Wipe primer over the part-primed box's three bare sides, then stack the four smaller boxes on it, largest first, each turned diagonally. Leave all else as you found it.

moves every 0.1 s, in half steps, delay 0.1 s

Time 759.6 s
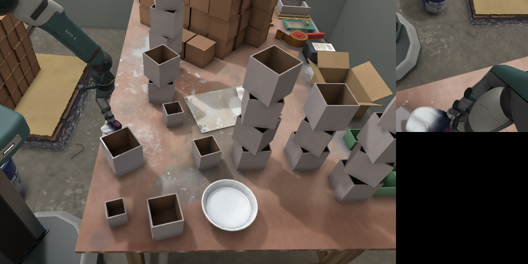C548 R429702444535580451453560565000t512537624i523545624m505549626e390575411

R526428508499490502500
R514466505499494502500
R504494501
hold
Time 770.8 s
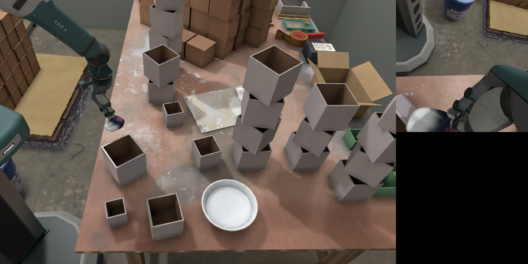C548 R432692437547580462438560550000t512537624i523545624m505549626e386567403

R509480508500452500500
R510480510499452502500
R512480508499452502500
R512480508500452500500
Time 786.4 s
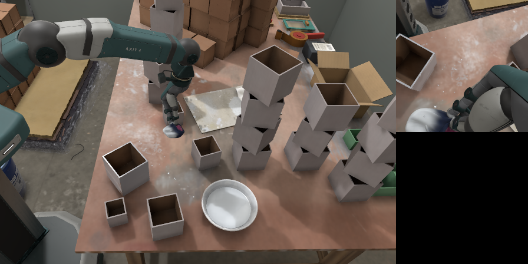C548 R488675417517579442452558565000t512537624i523545624m505549626e417596394

hold
hold
hold
hold
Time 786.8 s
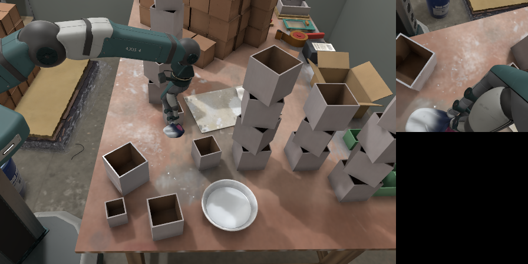C548 R488675417517579442452558565000t512537624i523545624m505549626e417596394

hold
R488510504498518496500
R477522506496538492500
R473524508496546492500
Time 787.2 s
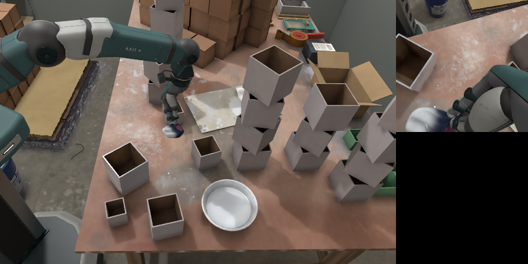C548 R487676417515579440456559568000t512537624i523545624m505549626e417595394

R475524507496546492500
R477526506497546491500
R475526505498544492500
R473524504497544493500
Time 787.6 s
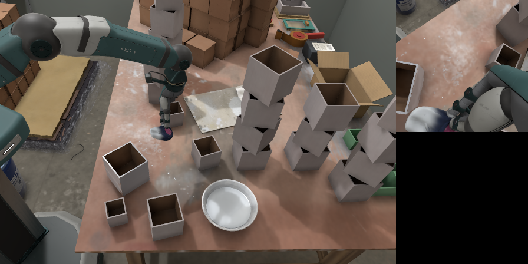C548 R480681419498577436485563576000t512537624i523545624m505549626e415591395

R475524505498546492500
R478524504498546492500
R476524503500546493500
R476524503500546493500
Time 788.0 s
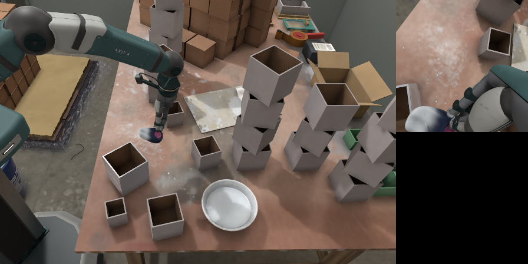C548 R474687420480577439515564575000t512537624i523545624m505549626e413588394

R473524504500546493500
R473524504501546496500
R476524503502546494500
R476524503502546494500
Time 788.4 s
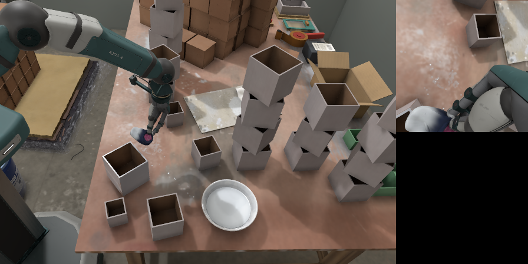C548 R468692422464578449542563565000t512537624i523545624m505549626e411585394

R474524502502542494500
R483520500502526497500
R494520498
R498534496500502500500
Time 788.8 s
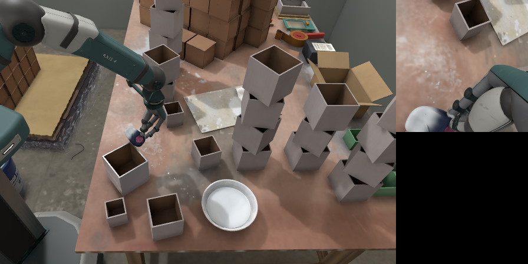C548 R463697422454580462561560551000t512537624i523545624m505549626e410583394

R496552495
R495576494
R496592492
R496598495
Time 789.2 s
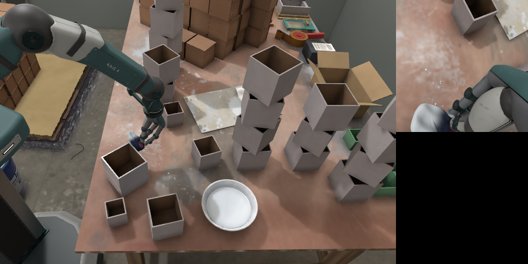C548 R462708422453580462562560550000t512537624i523545624m505549626e413589395

R494592498
R495568497
R499538494
R505516486
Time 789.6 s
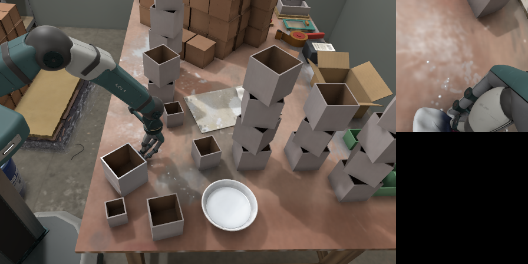C548 R461727421453580462562561550000t512537624i523545624m505549626e418601397

R511506484
R514502490
R518496498
R532472485
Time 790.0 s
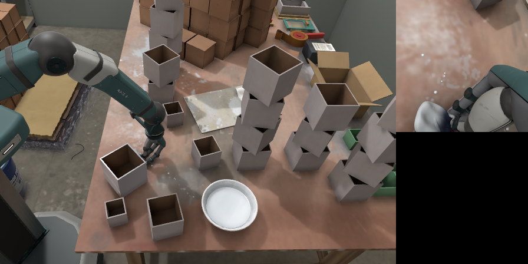C548 R463729419453580462562560550000t512537624i523545624m505549626e420603396

R544446465
R543432447
R531438444
R513482460
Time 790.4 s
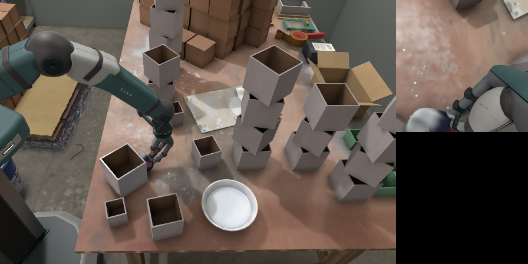C548 R471719412454580462562560551000t512537624i523545624m505549626e420599391

R498530482
R493554493
R495554497
R495544497
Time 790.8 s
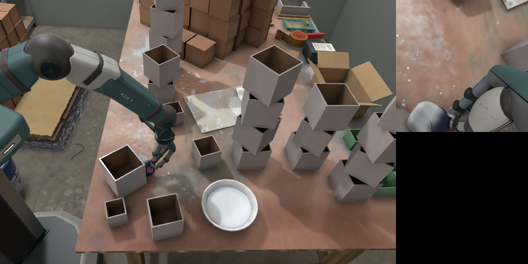C548 R473722407453580462562560551000t512537624i523545624m505549626e422600388

R496530499
R488516507
R483506515
R489502516
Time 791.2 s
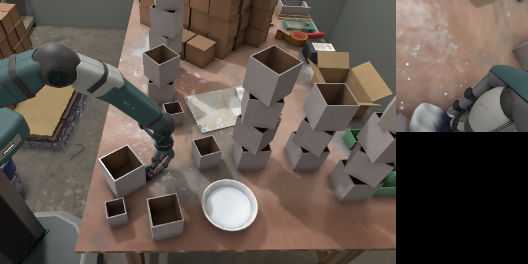C548 R471729407453580462562560551000t512537624i523545624m505549626e423605389

R499494516
R496462527
R487428537
R477410537
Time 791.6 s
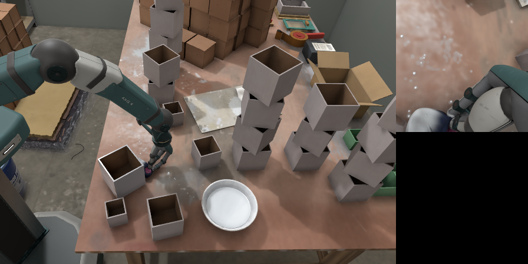C548 R470726411453580462562560551000t512537624i523545624m505549626e421602391

R472408534
R466408528
R459414521
R467442506
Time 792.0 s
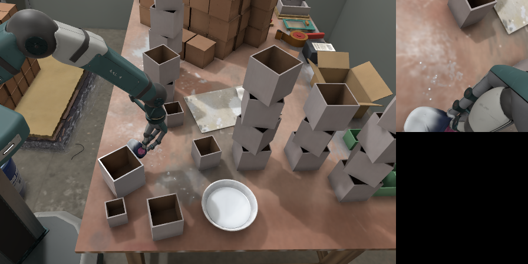C548 R464706419454580462562560551000t512537624i523545624m505549626e413587393

R480480494
R492518490
R496548492
R496576495
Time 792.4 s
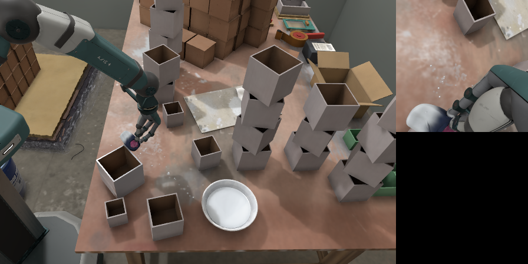C548 R459700419454580462562560551000t512537624i523545624m505549626e409581392

R496594495
R496600495
R495592497
R495566497
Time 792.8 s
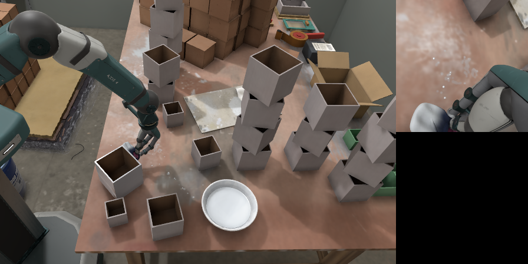C548 R458719418453580462562561550000t512537624i523545624m505549626e415592395

R498538496
R499518494
hold
hold
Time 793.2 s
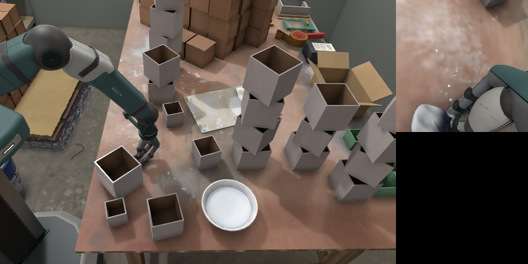C548 R457729417453580462562560550000t512537624i523545624m505549626e418599396

hold
R506500492
R512500486
R514502490
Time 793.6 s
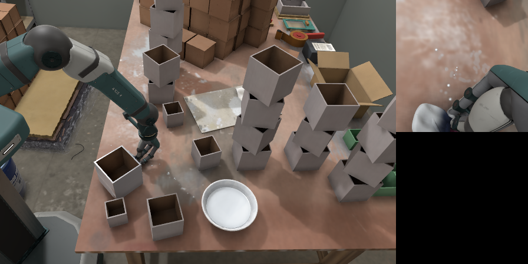C548 R458729417453580462562560551000t512537624i523545624m505549626e418599396

R516496499
R520460499
R523422494
R524404490500498500500
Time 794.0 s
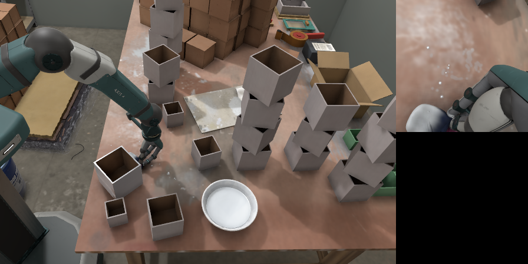C548 R461725415453580462562560551000t512537624i523545624m505549626e418598394

R523404487
R522406481500494500500
R520406475500488500500
R519406469499486502500
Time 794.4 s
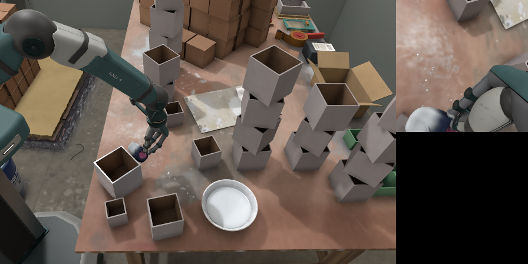C548 R467705413455580461561560552000t512537624i523545624m505549626e414586390

R519412472499486502500
R511446484499490502500
hold
hold
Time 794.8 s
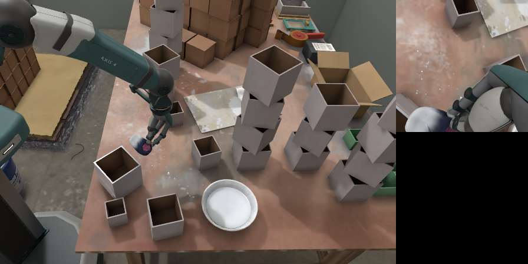C548 R470688407459580457556560558000t512537624i523545624m505549626e410578385

R500500500
R499500497500504500500
R499500484501516498500
R495500472501530496500
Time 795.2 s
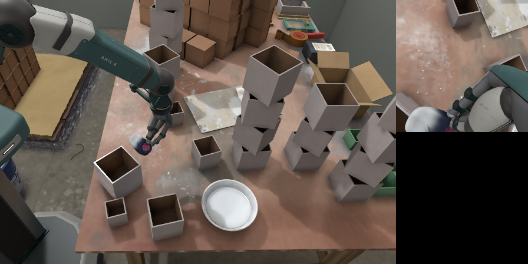C548 R470688407458580457556560557000t512537624i523545624m505549626e410578385

R492500466502538494500
R492502466502538494500
R492502466503538495500
R492502466502538497500
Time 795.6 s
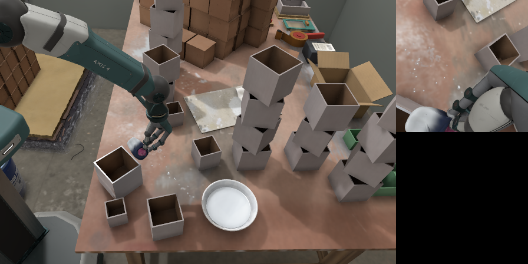C548 R469688401452582470570557542000t512537624i523545624m505549626e408575381

R492500466502538497500
R492500466503538495500
R492500466503538495500
R490500464503538495500
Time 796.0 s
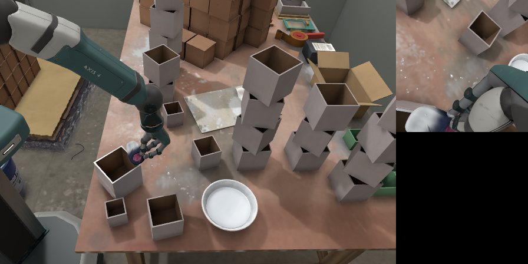C548 R467688394448584486581554521000t512537624i523545624m505549626e406571376

R492500466503538495500
R489502466503538495500
R489502466503538495500
R490502464503538495500
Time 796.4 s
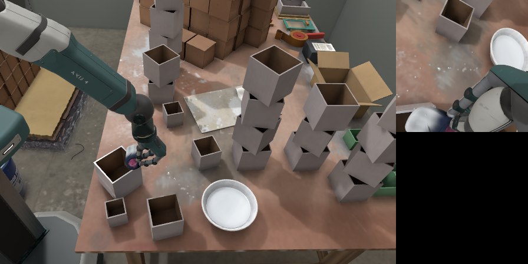C548 R465689387449586504586551498000t512537624i523545624m505549626e404568371

R490500464505536496500
R489500466505536496500
R489502466505538496500
R490502464505538496500
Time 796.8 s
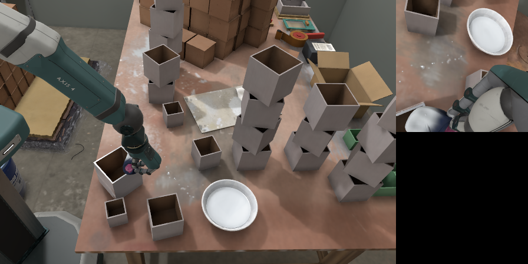C548 R463689381456587520584548476000t512537624i523545624m505549626e401565367

R488502465505538496500
R488504465505538496500
R490518472506536495500
R490536479505532496500
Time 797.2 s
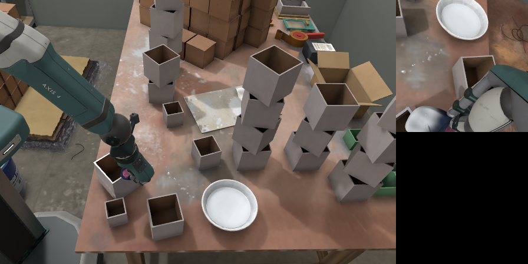C548 R461690374466587535575547454000t512537624i523545624m505549626e399563364

R491558496504518498500
R489572509501506498500
R484568516
R482554519
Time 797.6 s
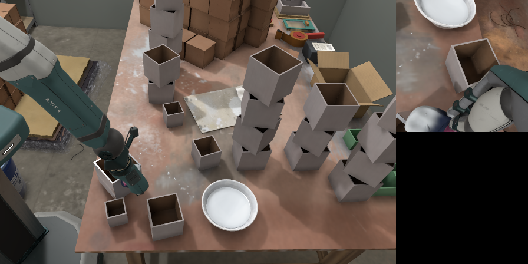C548 R459701373474587542569547445000t512537624i523545624m505549626e404567363

R478546521500500500500
R482540519
R505510511500500500500
R525480503
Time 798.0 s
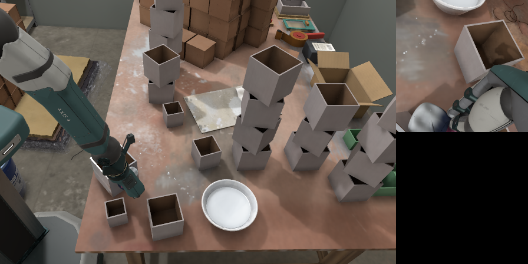C548 R455712378474586543568548445000t512537624i523545624m505549626e410573366

R520476499
hold
R503498499
hold
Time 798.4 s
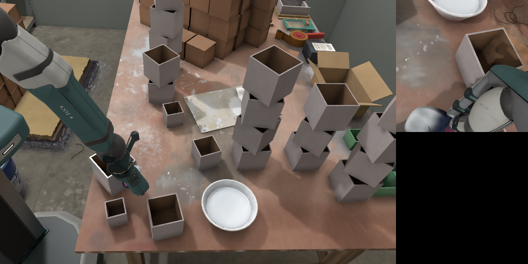C548 R459709378474586543569548445000t512537624i523545624m505549626e409572366

hold
R519510518499492509500
R541522535496482519500
R549528541496480527500
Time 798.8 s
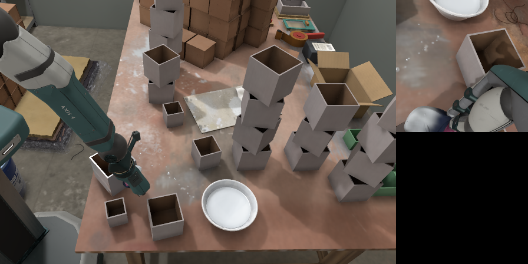C548 R460709379471586542569549447000t512537624i523545624m505549626e410574367

R546530539496482524500
R531536526497486515500
R517542514500492507500
R508544506
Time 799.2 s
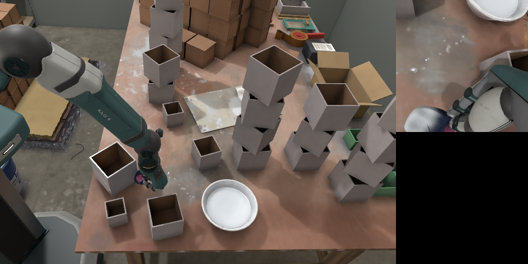C548 R469716387452580535566559454000t512537624i523545624m505549626e419587371

R502540501500500500500
R500534500
R498528499
R498516499
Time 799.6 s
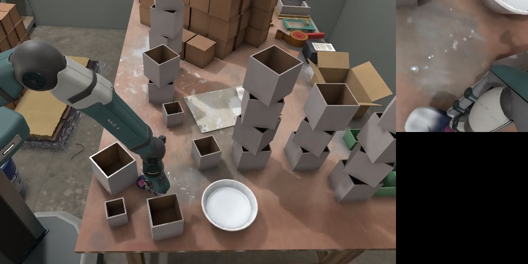C548 R470725388450580534566560455000t512537624i523546624m505549626e423594372

hold
R500500500
hold
hold
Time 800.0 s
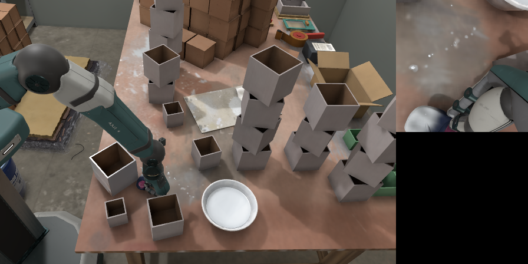C548 R470727387450580534566560455000t512537624i523546624m505549626e424595372

Rt504512496i497496498m500497497
Rt503503499i498505501m499505499
Rt503497500i499515502m499512500
Rt502496500i499513501m500510499
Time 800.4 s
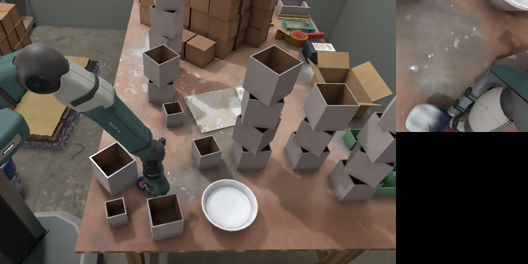C548 R470727387450580534566560455000t513537624i522549625m504551626e424595372

Rt502496500i499510499m500507499
Rt501497501i499503499m500502500
Ri500500499
Rt500496500i500501500m500502500
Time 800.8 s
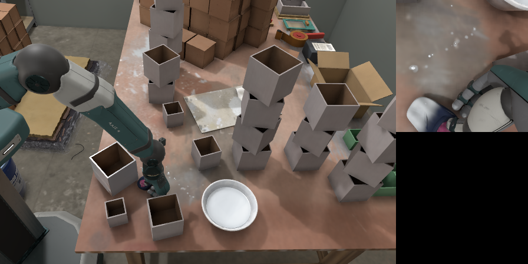C548 R470727387450580534566560455013t516533624i521562625m504561625e424595372

Rt500496500
hold
hold
Rt499498500i500503500m500503500
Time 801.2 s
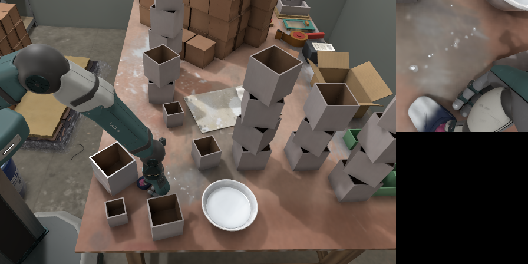C548 R470727387450580534566560455019t516529624i521563625m504563625e424595372

Rt499499500
hold
hold
Rt500497500i500503500m500503500
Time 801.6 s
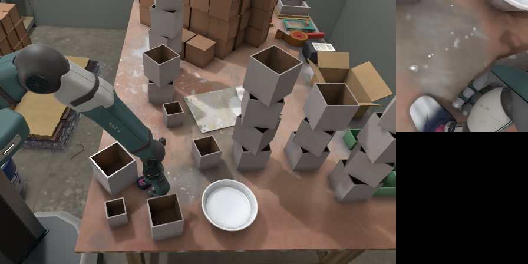C548 R470727387450580534566560455022t515528624i521565625m504565625e424595372

R500498500
R500496500t500495500i500505500m500505500
R500496500
R500496500t500495500i500505500m500505500
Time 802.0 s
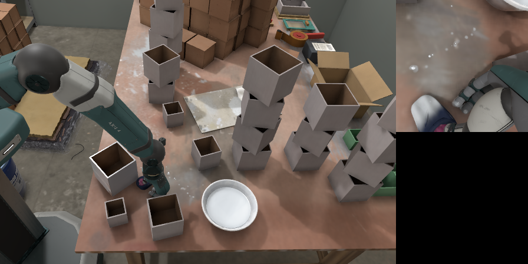C548 R470726387450580534566560455029t515525624i521569625m504569625e424595372

R500496500
R500494500t500495500i500505500m500505500
Rt500496500
R500492500
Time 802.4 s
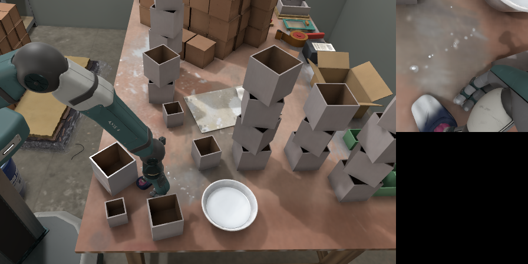C548 R470725388450580534566560455039t515520624i521574625m504574625e423595372

R500476500i500501500
R498454499
R498434499
R501422498
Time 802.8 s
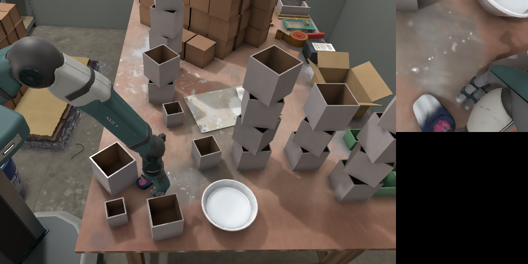C548 R470720388451580534566560455044t515517624i521576625m504576625e421590372

R500414500
R500408500
R500406500
R498414499
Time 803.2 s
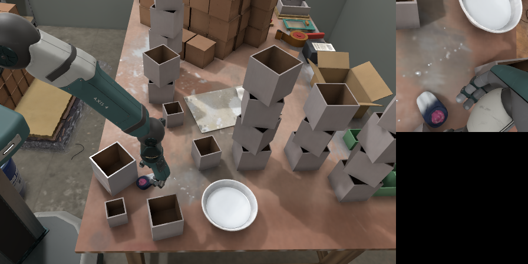C548 R470702387451580534566560455044t515517624i521577625m504576625e414578371

R500446500
hold
hold
hold
